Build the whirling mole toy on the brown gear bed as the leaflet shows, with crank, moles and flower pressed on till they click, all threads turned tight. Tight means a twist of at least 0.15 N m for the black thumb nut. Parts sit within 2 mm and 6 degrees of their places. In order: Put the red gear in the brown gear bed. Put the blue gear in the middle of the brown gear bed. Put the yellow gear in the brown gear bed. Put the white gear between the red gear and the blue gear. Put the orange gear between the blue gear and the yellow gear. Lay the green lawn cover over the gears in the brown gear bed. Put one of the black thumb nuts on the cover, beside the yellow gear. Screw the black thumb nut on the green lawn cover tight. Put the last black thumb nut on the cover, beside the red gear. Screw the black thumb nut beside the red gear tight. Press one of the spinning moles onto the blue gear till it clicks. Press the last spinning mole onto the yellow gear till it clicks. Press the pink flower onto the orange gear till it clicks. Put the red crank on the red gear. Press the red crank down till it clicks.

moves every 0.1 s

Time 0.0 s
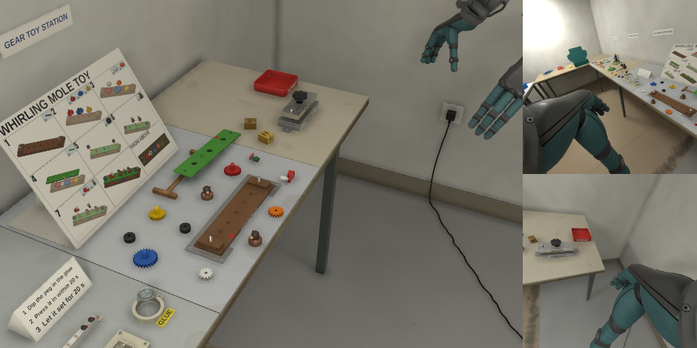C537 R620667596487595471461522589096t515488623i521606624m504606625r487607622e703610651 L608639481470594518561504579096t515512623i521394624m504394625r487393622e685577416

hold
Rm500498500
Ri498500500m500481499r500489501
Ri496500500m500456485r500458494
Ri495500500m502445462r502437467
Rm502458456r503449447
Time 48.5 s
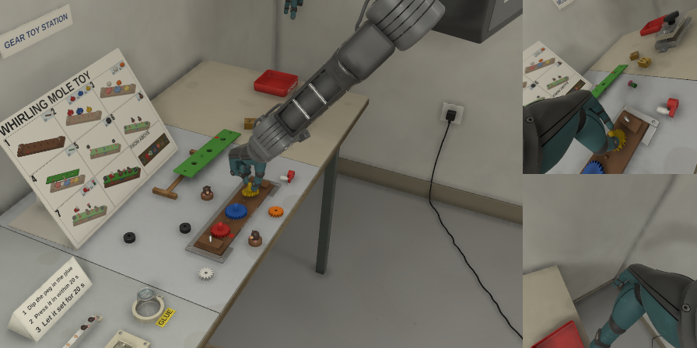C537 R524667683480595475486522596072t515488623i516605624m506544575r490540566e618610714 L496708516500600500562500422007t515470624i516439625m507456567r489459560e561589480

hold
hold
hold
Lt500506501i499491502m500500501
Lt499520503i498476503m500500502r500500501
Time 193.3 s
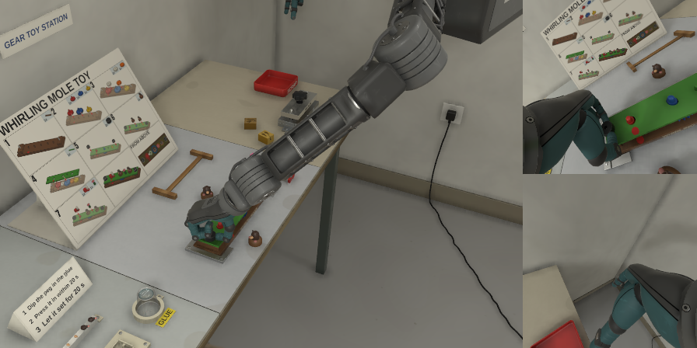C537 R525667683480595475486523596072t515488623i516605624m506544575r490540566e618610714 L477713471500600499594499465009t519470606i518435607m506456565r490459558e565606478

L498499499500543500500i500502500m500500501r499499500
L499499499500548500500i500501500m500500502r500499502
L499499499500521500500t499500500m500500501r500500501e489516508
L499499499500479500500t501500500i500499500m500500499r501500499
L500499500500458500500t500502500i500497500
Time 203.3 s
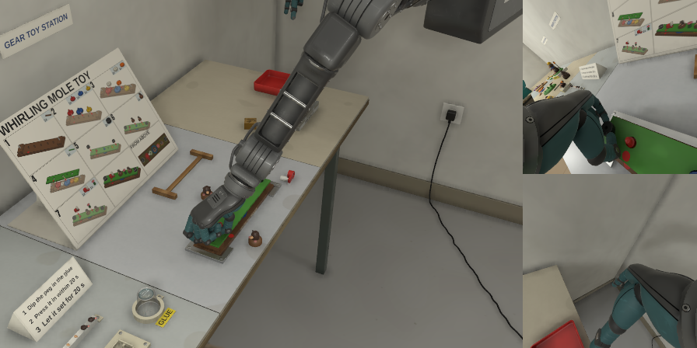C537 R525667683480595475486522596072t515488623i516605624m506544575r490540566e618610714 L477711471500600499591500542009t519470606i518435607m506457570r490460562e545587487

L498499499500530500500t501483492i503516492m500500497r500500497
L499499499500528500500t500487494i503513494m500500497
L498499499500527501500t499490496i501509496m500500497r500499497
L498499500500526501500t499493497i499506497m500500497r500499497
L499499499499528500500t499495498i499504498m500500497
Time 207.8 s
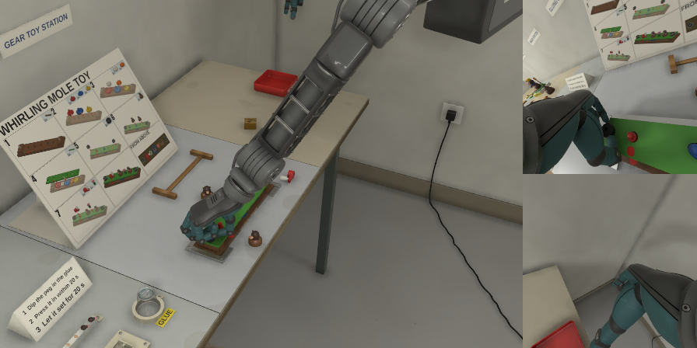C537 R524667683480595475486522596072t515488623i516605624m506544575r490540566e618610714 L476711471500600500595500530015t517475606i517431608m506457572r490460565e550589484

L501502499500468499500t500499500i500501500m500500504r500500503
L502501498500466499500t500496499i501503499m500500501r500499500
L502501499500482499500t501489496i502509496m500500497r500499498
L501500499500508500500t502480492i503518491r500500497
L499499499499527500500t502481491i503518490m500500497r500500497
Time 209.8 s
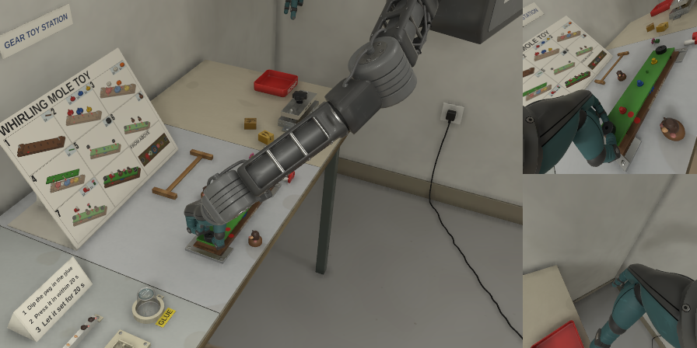C537 R524667683480595475486522596072t515488623i516605624m506544575r490540566e618610714 L477712472500600499560499420011t518471606i518435607m507456567r490458560e556618484

L500500500500486500500t500499500i500501500m500500499r500500499e517500494
L500500500500464500500t500501500i500499500m500500502r500501501
L501499500501454501500t499503500i499497500m500500502
L500499500501457501500t500503500i499496500
L499499500500462500500
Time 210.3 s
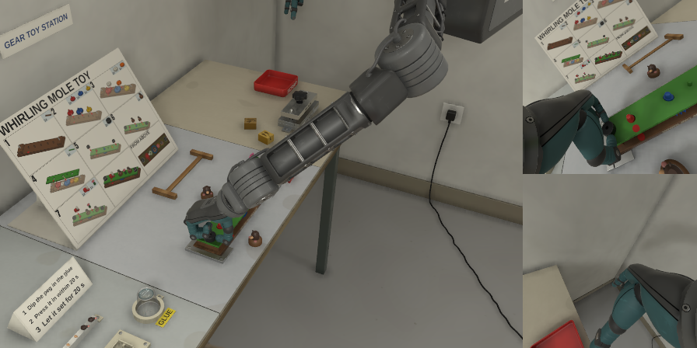C537 R525667683480595475486523596072t515488623i516605624m506544575r490540566e618610714 L477712471500600500595499470015t517474606i517432607m506456568r490459560e566610478

L499500501500467500500t500502500i500499500m500500501r500500502
L500500501501472500500m500500504r500501504
L501501500501475500500m500500505
L501501500500476500500r500500503
L501501500500477500500m500500502r500500502
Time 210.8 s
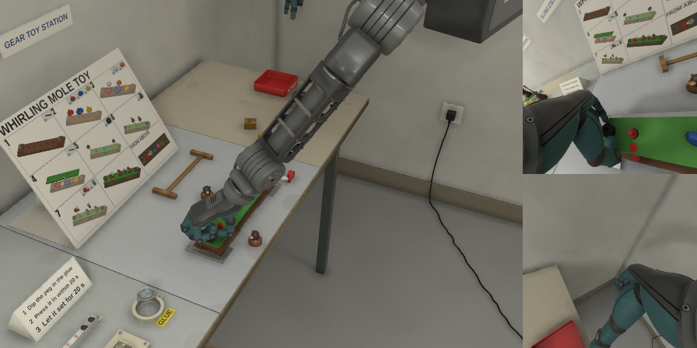C537 R524667683480595475486522596072t515488623i516605624m506544575r490540566e618610714 L476711471500600500598500519017t517476606i517431607m506456573r490460564e553592482

L501502500500475500500t500498500i500502500m500500501r500500502e473484515
L501501499500471499500t500492498i501507498m500500499r500500499
L502501499500468499500t500496499i500503499m500500501r500500501e479493513
L502501499499473499500t501491497i501507497m500500498r500500498
L501500499499497499500t502485494i502513494m500500497r500500497e503501498
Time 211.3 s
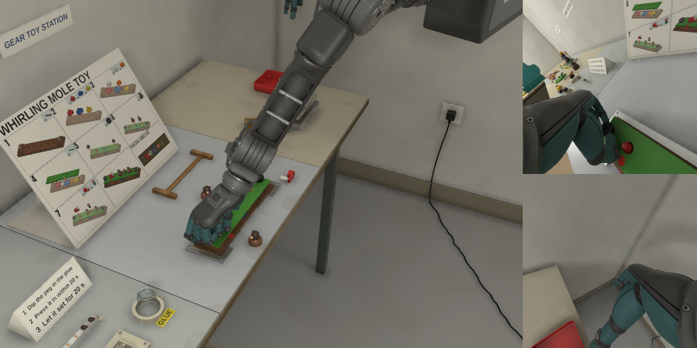C537 R524667683480595475486522596072t515488623i516605624m506544575r490540566e618610714 L476711471500600499579501561011t517471605i518435606m507456572r490460564e542586489

L500499498500521500500t503479491i504518490e515505490
L499499498500532501500t502482491i504517491m500500497r500500497
L499499498500532500500t501482491i503517491m500500497r500500497
L498499499500531500500t500485493i501514493m500500497
L498499500500529500500t501489495i497510495m500500497r500499497
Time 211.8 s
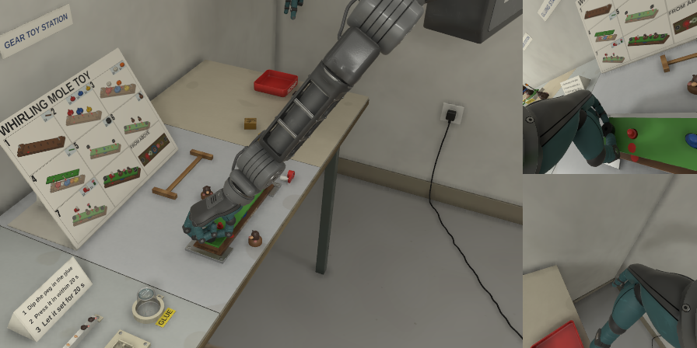C537 R525667683480595475486522596072t515488623i516605624m506544575r490540566e618610714 L477712471500600500599500512010t517471606i518436607m507456567r490460559e553592482

L499499498499529501500t501491497i501507497m500500497r500499497
L499499498499532501500t501494498i501505498m500500497
L499499498499536500500t500496498i501503498m500500497r500499498
L499500498500539500500t499497499i500502499m500499498e506540502
L499501499500546500500t498498499i500501499m500499501r500499500
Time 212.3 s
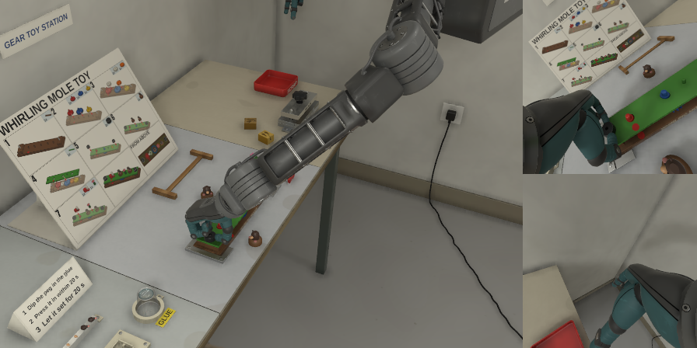C537 R525667683480595475486522596072t515488623i516605624m506544575r490540566e618610714 L477712471500600500587500451011t519471606i518436607m507455563r490458556e564609479

L500501499500548500500t498499499m500500502r500500501
L499500499500515500500t499500500i500501500m500501501
L499500500500473500500t500501500i500500501m500501499r500501500
L501500500500454500500t500503500i500497500r500500499
L500499500501454500500t500504501i500496500m500500499
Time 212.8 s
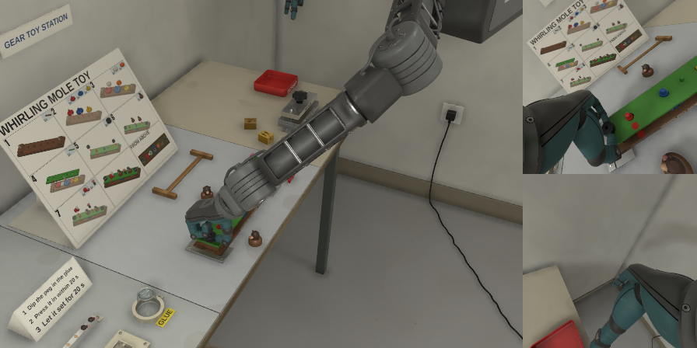C537 R525667683480595475486523596072t515488623i516605624m506544575r490540566e618610714 L477712471500600499593499463013t518473606i518434607m507456564r490458556e564609479

L499499500501458500500t500503500
L500499500500465500500m500500503r500501503
L501500500500471500500t499500499m500500506r500501505
L501501500500473500500t499500500m500500507r500501507
L501502500500473500500t499499500m500500508r500501507
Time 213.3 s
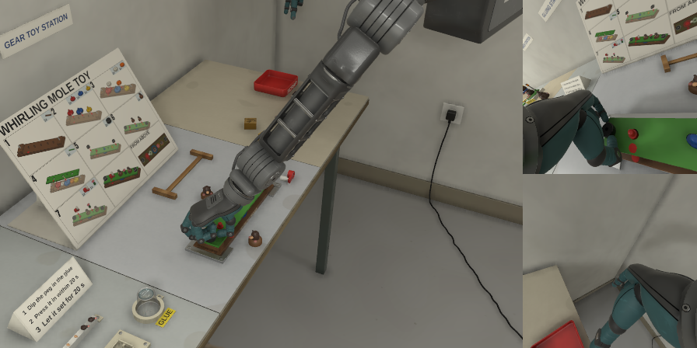C537 R524667683480595475486522596072t515488623i516605624m506544575r490540566e618610714 L476711471500600500598500522016t518475606i518431607m507456570r490459562e553591482

L501501500500470500500t499496499i500504499m500500505e474483515
L501501499500467500500t500499500i499500500m500500503
L502501499500467499500t500495498i500505498m499500500r500500499
L501501499500487499500t500499500i500502500m500500501r500500501
L500499500500514500500t501489496i502511495m500500498r500500499
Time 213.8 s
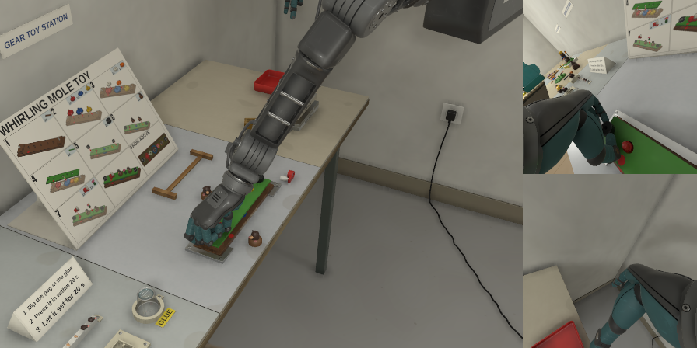C537 R524667683480595475486522596072t515488623i516605624m506544575r490540566e618610714 L476712471500600500582500558011t517472605i518435607m506457574r490460565e543587488

L499498499500530500500t502481492i503518491m500500497r500500497
L500499499499532500500t502480491r500500497
L499498499499529500500t501482492m500500497r500500497
L499498498500527501500t501485493i503515493m500500497r500500497
L498498498500526501500t500489495i502511495m500500497
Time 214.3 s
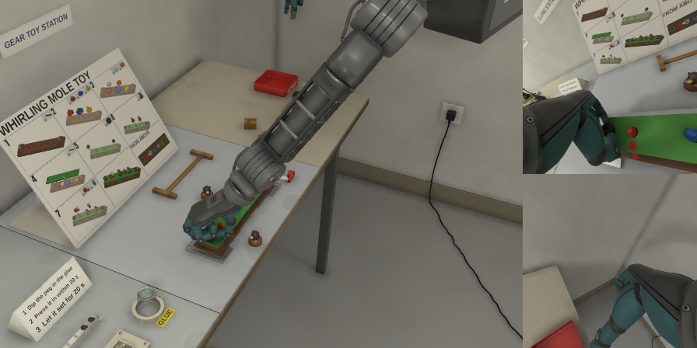C537 R525667683480595475486523596072t515488623i516605624m506544575r490540566e618610714 L477712471500600500600500508009t519471606i518436608m506456569r490460561e555592482

L498499498500527501500t499492496i501508496m500500497r500500497
L498499498499530500500t499495497i501505497m500500497r500499497e527537493
L499499498499534500500t499496498i501503498m500500497
L499499498500537500500t498498499i500502499
L499500498500543500500t498499499i500501499m500499499r500499500
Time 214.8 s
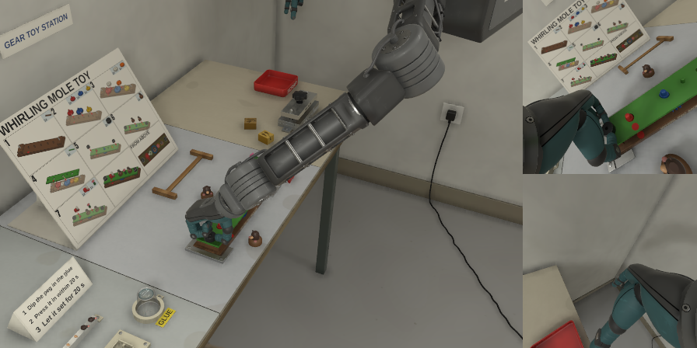C537 R525667683480595475486522596072t515488623i516605624m506544575r490540566e618609714 L477712471501600499587499450010t518471606i518435608m506456565r490459557e565611479

L499501499500547500500m500499501r500499501e473531515
L499500500500518500500t499500500i500501500m500500501
L499499500501476500500t500501500i500500501m500501500r500501500e518493492
L501499500501457500500t500503500i500497500
L500499500501459501500t501504501i500496500
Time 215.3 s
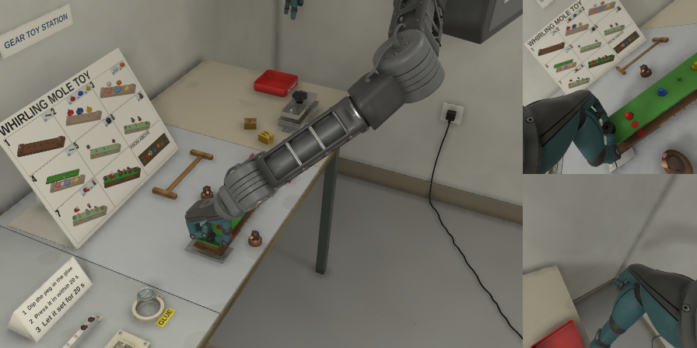C537 R525667683480595475486523596072t515488623i516605624m506544575r490540566e618610714 L477712471501600500592499460013t518473606i518433608m506457565r490459558e566613479

L499499500500463501500t501503500
L499499500500467500500t500502500m500500501r500500501
L500500501500473500500m500500505r500500504
L500501501501476500500t499500500m500500506r500501506
L501501500501477500500t499500500m500500506r500501506
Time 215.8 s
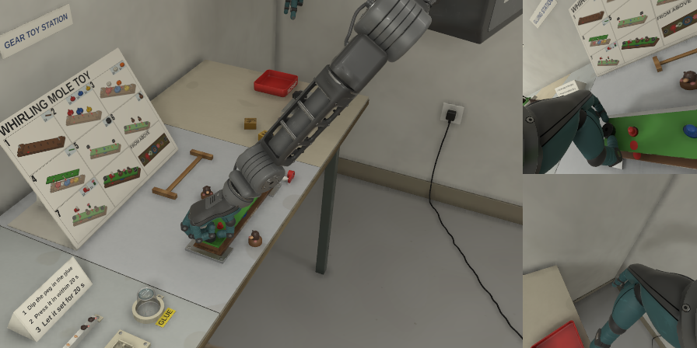C537 R524667683480595475486522596072t515488623i516605624m506544575r490540566e618610714 L476712471500600500599500512016t518475606i517431608m506457570r490460562e556594481

L501501500500477500500t499498500i500501500m500500505r500500505e470479515
L501501500499474500500t499497499i500503499r500500502e473484515
L501501499500470499500t500499500i500501500r500500501
L502501499500467499500t500497499i500503499
L502501499500477499500t501491497i501508497m500500498r500499498e490499506
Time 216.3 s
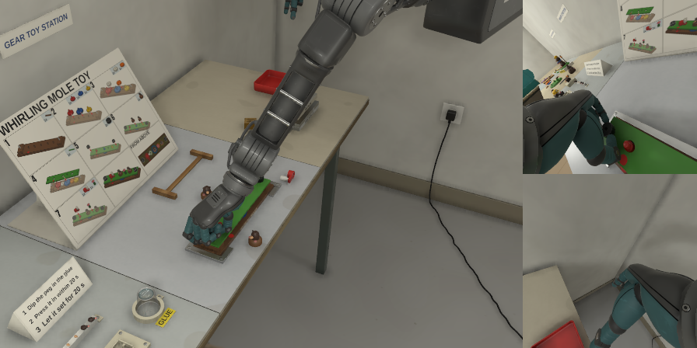C537 R524667683480595475486522596072t515488623i516605624m506544575r490540566e618610714 L476711471500600499581501559012t517472606i517434607m506457574r490460566e543586489

L501500499500502499500t502482493i503516492m500500497r500500497
L499499499500524500500t502478490i504520489m500500497
L499498498499533501500t502483492i503516491m500500497r500500497
L499498499499532501500t501486494i502513494m500500497r500500497
L498499498500530500500t501488494i502512494m500500497
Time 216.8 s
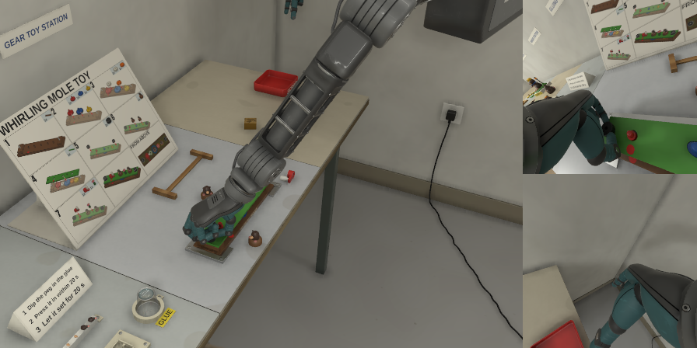C537 R525667683480595475486523596072t515488623i516605624m506544575r490540566e618610714 L477712471500600499598500520009t518470606i517435608m506457569r490460561e550589484

L498498499500529500500t500490495i502510495m500500497r500500497
L498498499500529501500t499493497i501507497m500500497
L498499498500533501500t499495498i501504498m500500497r500499497
L499499498499537501500t499496498i501503498m500500497
L499500499499541500500t498498499i500501499m500499498
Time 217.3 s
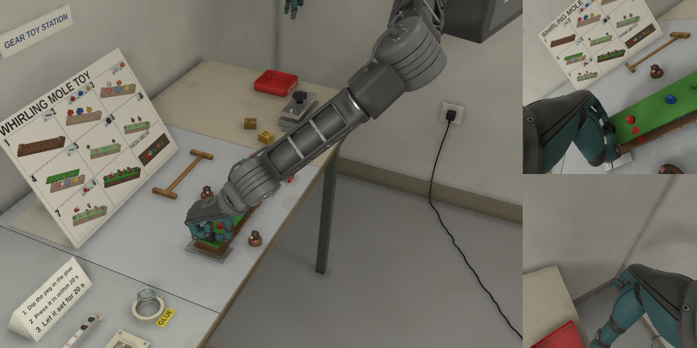C537 R525667683480595475486522596072t515488623i516605624m506544575r490540566e618610714 L477712471500600499592499461010t518471606i518435608m506457564r490459557e565607478

L499500499500547500500i500501499m500499500r500499500
L499500500500543500500t499500500i500501500
L499500500500506500500t500499500i500501500m500500501
L499499500500468500500t500501500i500499500m500501500r500501500
L501499500501453500500t500503500i500496500
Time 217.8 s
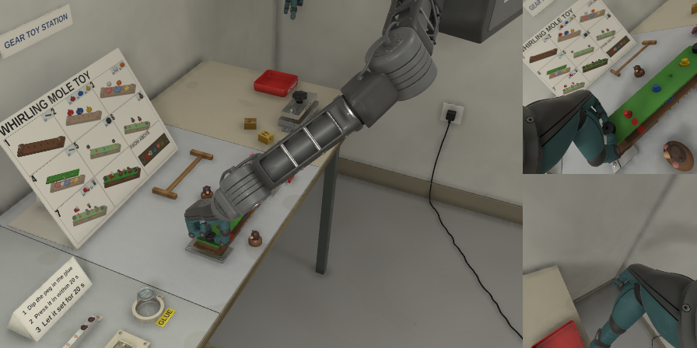C537 R525667683480595475486523596072t515488623i516605624m506544575r490540566e618610714 L477712471500600499587499451011t518472606i517434608m506456564r490459557e563612480

L500499500501454500500t500504501
L499499500501459500500t500503500
L499500501500466501500m500500504r500500504
L500501501500472500500t499500499m500500506r500501506
L501501500500474500500t499500500m500500506
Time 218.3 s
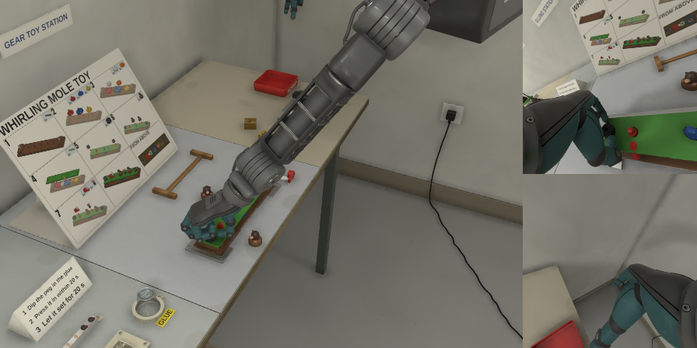C537 R524667683480595475486522596072t515488623i516605624m506544575r490540566e618610714 L476712471500600500599500514016t518475606i518431608m506457569r490460562e556594481

L501501499500473500500t499499500i499501500m500500507r500500505e471480515
L501501499500469500500t500495499i500504499m500500503r500500502
L502501499500466499500t500499500i500501500m500499503r500500503
L502501499500470499500t501494498i501506498m500499499r499500500
L501501499500493499500t501487495i502512495m500500497r500499498
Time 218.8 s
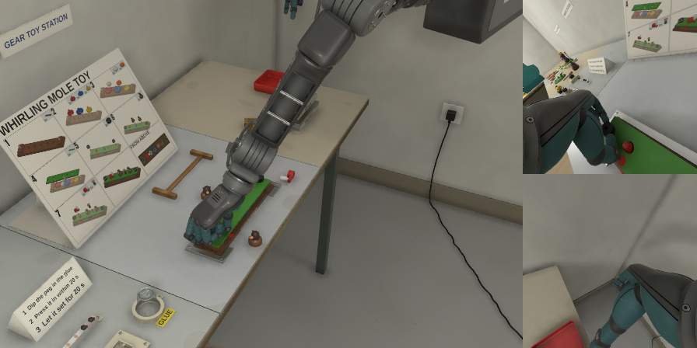C537 R524667683480595475486522596072t515488623i516605624m506544575r490540566e618610714 L476711471500600500579500561011t517471605i518435607m506456573r490460565e543586489

L500499499499518500500t502478490i504519489r500500497
L499498499499531500500t501482492i503516491m500500497r500500497
L499498499500531500500i503516492m500500497r500500497
L498498499500529500500t501485493i503514493m500500497r500500497
L498498499500527501500t500488494i502512494m500500497r500500497
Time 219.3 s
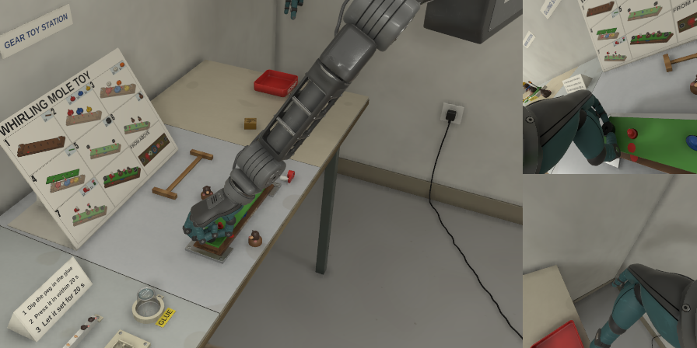C537 R525667683480595475486523596072t515488623i516605624m506544575r490540566e618610714 L477712471501600499599500515009t518470606i518435608m506457568r490460560e552590483

L498498499500526501500t500491496i502509496m500500497r500499497
L498498498500527500500t499494497i501506497m500500497
L498499498499531500500t499497498i501504498m500500497r500499498
L498499499499535501500t498498498i500503498m500499498r500499498e519539499
L499499499500538501500t498498499i500501499m500499500r500499499
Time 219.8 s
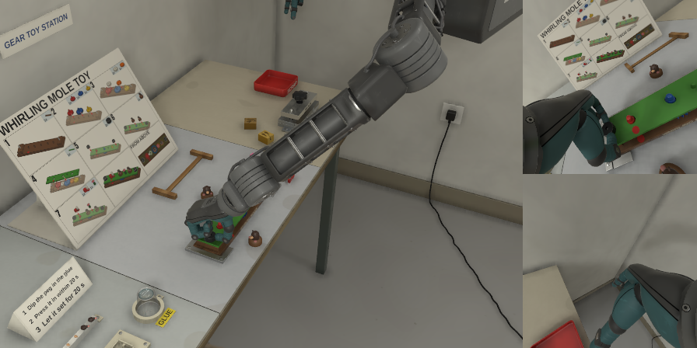C537 R525667683480595475486522596072t515488623i516605624m506544575r490540566e618610714 L477712471500600499592500461010t518471606i518435607m506456564r490458557e565608478

L499500499500545500500t498499499m500500502r500500501
L499500500500544500500t499500500i500501500e472528514
L499499500500509500500t501500500i500501500m500500499r500500501e496510503
L499499500500470500500t501501500i500499500r500500499
L501499500501457500500t500503500i500497500
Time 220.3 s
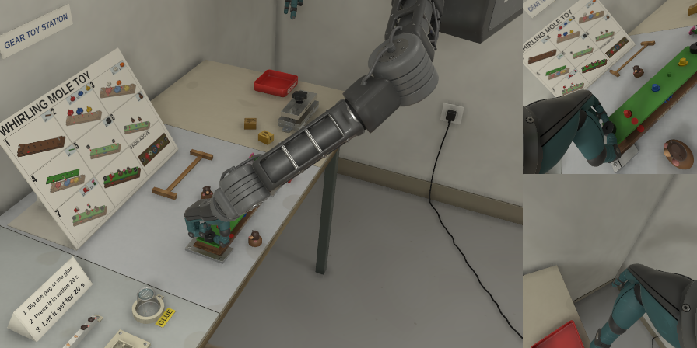C537 R525667683480595475486523596072t515488623i516605624m506544575r490540566e618609714 L477712471501600499586499449012t518472606i517434608m506456564r490458557e564615480

L500499500501460500500i500497500
L499499500500464500500t500503500
L499500501500468500500t499502500m500501503r500501503
L500501501501473501500t499501500m500500506r500501505
L500501501501476501500m500501507r500501505
